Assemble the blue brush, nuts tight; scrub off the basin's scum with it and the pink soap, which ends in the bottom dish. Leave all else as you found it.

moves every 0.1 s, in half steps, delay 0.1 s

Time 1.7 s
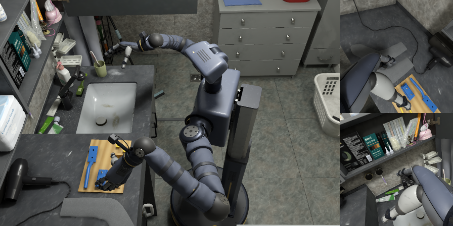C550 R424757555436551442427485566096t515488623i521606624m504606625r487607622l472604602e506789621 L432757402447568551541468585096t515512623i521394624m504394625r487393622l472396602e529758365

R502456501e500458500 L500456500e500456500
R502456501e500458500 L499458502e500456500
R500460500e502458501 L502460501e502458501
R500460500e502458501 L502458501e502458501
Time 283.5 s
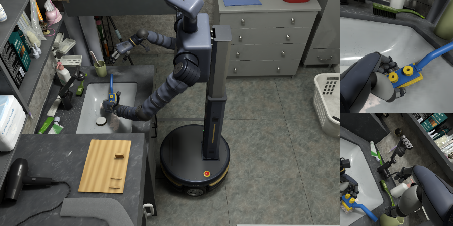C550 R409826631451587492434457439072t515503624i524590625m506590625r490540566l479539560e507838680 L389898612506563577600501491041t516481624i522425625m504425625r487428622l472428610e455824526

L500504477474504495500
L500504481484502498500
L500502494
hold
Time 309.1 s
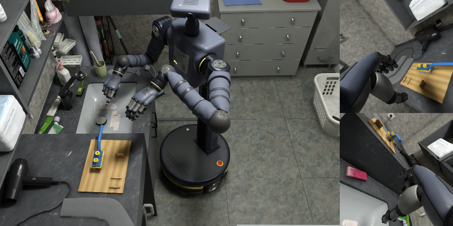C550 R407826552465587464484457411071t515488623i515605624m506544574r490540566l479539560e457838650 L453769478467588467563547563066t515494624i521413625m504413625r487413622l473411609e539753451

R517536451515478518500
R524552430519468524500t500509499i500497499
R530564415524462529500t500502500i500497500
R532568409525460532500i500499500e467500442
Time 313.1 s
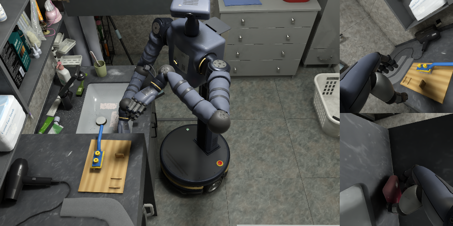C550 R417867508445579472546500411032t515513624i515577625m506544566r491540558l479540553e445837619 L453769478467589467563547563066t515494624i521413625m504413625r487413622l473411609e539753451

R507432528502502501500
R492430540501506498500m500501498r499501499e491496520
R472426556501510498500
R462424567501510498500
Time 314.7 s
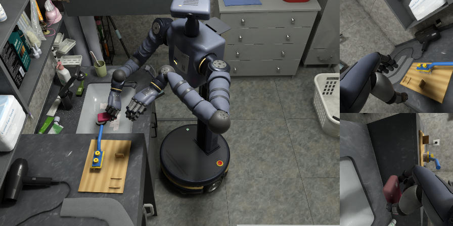C550 R407837532444580478535499406033t515513624i515577625m506545563r490543556l478542550e435831633 L453770478467588467563547563066t515494624i521413625m504413625r487413622l473411609e539754451

R498544499e499544497 L500544500e500546500
R500538500e499542497 L500540500e500542500
R502526501e499530497 L502528501e500530500
R502510501
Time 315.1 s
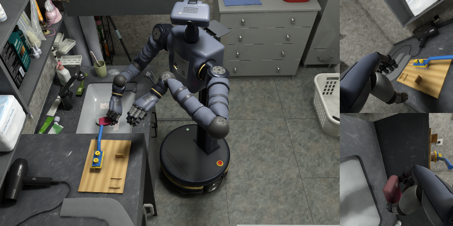C550 R406846531444580478535499406033t515513624i515577625m506545563r490543556l478542550e436841633 L453779478467589467563546563066t515494624i521413625m504413625r487413622l473411609e539763451

hold
hold
hold
hold
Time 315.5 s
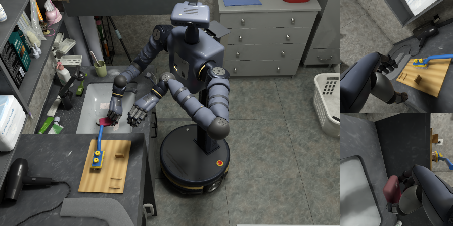C550 R407846532444580478535499406033t515513624i515577625m506545563r490543556l478542550e435842633 L453780478467588467563547563066t515494624i521413625m504413625r487413622l473411609e540764451

R491496518502502501500
R482490540502504501500
R469484570500508500500 L499500502
R460478596499510502500
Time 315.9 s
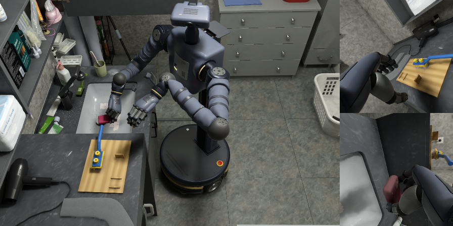C550 R404845537443580480533500406033t515513624i515577625m506545563r490543556l478542550e435841636 L453780478467589467563547563066t515494624i521413625m504413625r487413622l473411609e540764451

R452476612499512502500
R448474617499512502500e507460606
R448474617500512500500e514454605
R448474617499512502500e519446602
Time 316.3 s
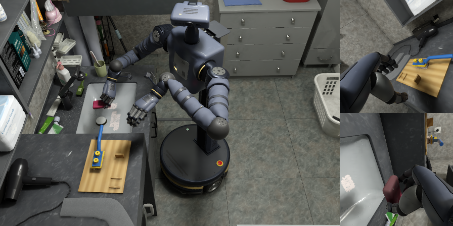C550 R394840561440579484525499403033t515513624i515577625m506545563r490543556l478542550e435834657 L453780478467589467563547563066t515494624i521413625m504413625r487413622l473411609e539764451

R446474617501512503500e525440598
R446474619501512503500e533442588
R446472619501514503500t500521496i503479496e540452573
R448474617501514503500e544470556
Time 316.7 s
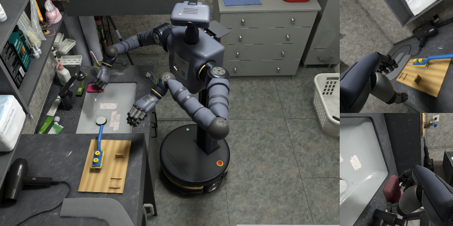C550 R382834587438578489516499401033t515513624i515577625m506545563r490543556l478542550e441822678 L453780478467588467563547563066t515494624i521413625m504413625r487413622l473411609e539764451

R446476617501514503500e544484539
R444480618502514501500e540496525
R438486616502512501500
R431494613499510502500
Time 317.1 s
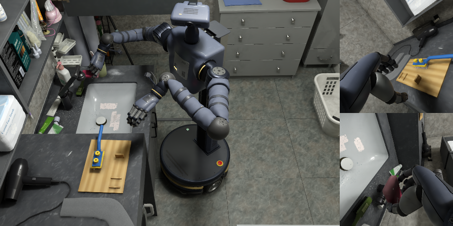C550 R371829612437577495507500400033t514513624i516577625m506545563r490543556l478542550e450818687 L453780478467588467563547563066t515494624i521413625m504413625r487413622l473411609e539764451

R423506611499510502500
R421512606502508501500
R421516593502506501500
R424518584501506503500t502522497
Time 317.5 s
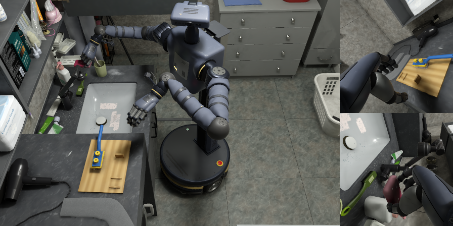C550 R355830635436577498502499400033t514513624i516577625m506545563r490543556l478542550e451817688 L453780478467588467563547563066t515494624i521413625m504413625r487413622l473411609e539764451

R429522570
R432522561
R433524557
R435524553
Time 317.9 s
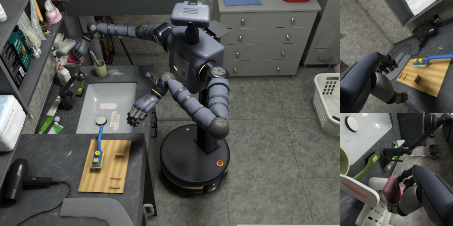C550 R339835650435576500500499400033t514514624i516577625m506545563r490543556l478542550e444814687 L453780478467588467563547563066t515494624i521413625m504413625r487413622l473411609e539764451

R448524539t503522496
R464522523
R484512509
R495502502
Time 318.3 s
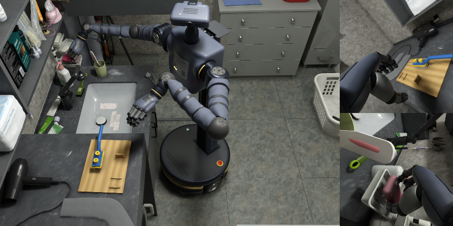C550 R329840658435576500500499400033t515514624i516577625m506545563r490543556l478542550e435811683 L453780478467588467563547563066t515494624i521413625m504413625r487413622l473411609e539764451

hold
hold
hold
hold
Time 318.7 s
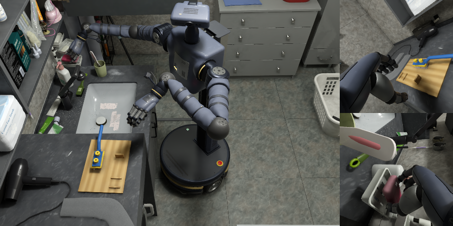C550 R329840658435576500499500400033t515514624i516577625m506545563r490543556l478542550e435810682 L453780478467588467563547563066t515494624i521413625m504413625r487413622l473411609e539764451

hold
R501498496
hold
hold
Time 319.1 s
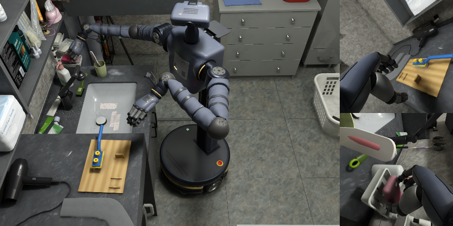C550 R329840658435576500499500400033t515514624i516577625m506545563r490543556l478542550e435810682 L453780478467588467563547563066t515494624i521413625m504413625r487413622l473411609e539764451

hold
R501502503
R502506505
R502508505t503522497i501479496
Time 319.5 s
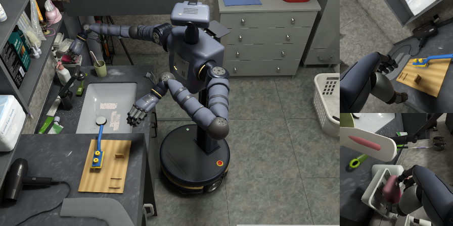C550 R329840658435576500499500400033t515514624i516577625m506545563r490543556l478542550e435811682 L453780478467588467563547563066t515494624i521413625m504413625r487413622l473411609e539764451

R503508503
R501510503
R501510503
R502508501
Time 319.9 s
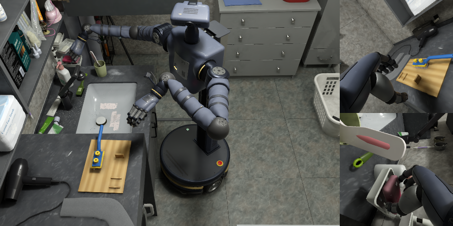C550 R329843659435576500499500400033t517514625i515577625m506545563r490543556l478542550e435812682 L453780478467588467563547563066t515494624i521413625m504413625r487413622l473411609e539764451

R502508501
R500510500t500521496
R500510500
R500508500
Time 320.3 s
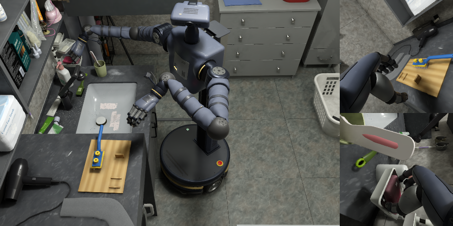C550 R329845659435576500499500400033t517514625i515577625m506545563r490543556l478542550e436812681 L453780478467588467563547563066t515494624i521413625m504413625r487413622l473411609e539764451

R500508500
R500512500
R500514500
R500500500
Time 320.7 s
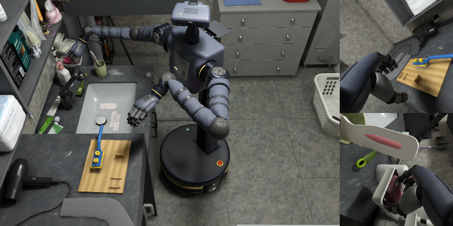C550 R329845659435576500499499400032t515514624i514577625m506545563r490543556l478542550e435813681 L453780478467588467563547563066t515494624i521413625m504413625r487413622l473411609e539764451

hold
hold
Rt500521497
hold
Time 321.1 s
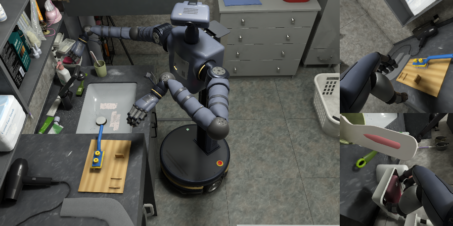C550 R329845659435576500499499400033t516514624i514577625m506545563r490543556l478542550e436813681 L453780478467588467563547563066t515494624i521413625m504413625r487413622l473411609e539764451

hold
R499502502
R499506504
R499508504
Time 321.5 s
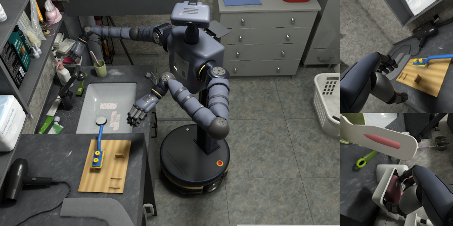C550 R329845659435576500499499400033t515514625i514577625m506545563r490543556l478542550e436813681 L453780478467588467563547563066t515494624i521413625m504413625r487413622l473411609e539764451

R499510502
hold
hold
hold
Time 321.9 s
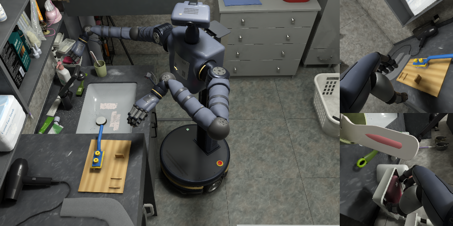C550 R330845659435576500499499400032t514514625i514577625m506545563r490543556l478542550e436813681 L453780478467588467563547563066t515494624i521413625m504413625r487413622l473411609e539764451

R499510504t500511499i502489499
Rt501500500i500499500
Rt500498500i500501500
R499506502t500497500i500502500
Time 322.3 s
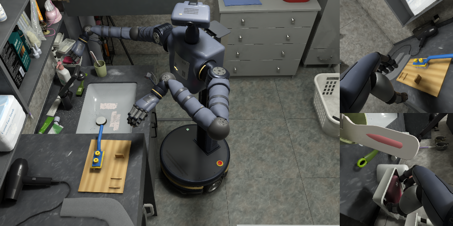C550 R330845659435576500500499400033t514514625i513578625m506545563r490543556l478542550e436813681 L453780478467588467563547563066t515494624i521413625m504413625r487413622l473411609e539764451

R499496502t501496500i501503500
R501484503
R504472499t501496500
R510464497t500496500
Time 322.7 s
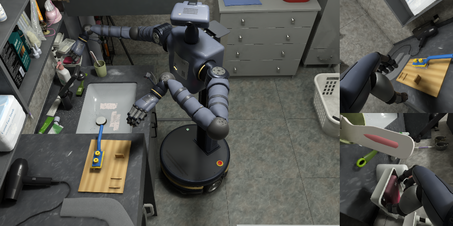C550 R330843660435576500499499400037t514511625i514581625m506545563r490543556l478542550e436812682 L453780478467589467563547563066t515494624i521413625m504413625r487413622l473411609e539764451

R524464487t500499500m500499502r500499502l500499501
R537462479t500501500m500499506r500498504l500499503
R551464465t500503500m500498507r500497505l501498506
R563464454i501500500m500499507r500498506l500499504
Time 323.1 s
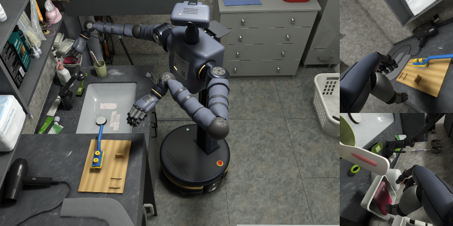C550 R336835656435576500499500400038t514510625i514582625m506544567r490542558l478541552e440812685 L453780478467588467563547563066t515494624i521413625m504413625r487413622l473411609e539764451

R575466437m500500506r500500504
R583470425t501501500r500500504l500500502
R582474423r500500502
R576476429r500500502
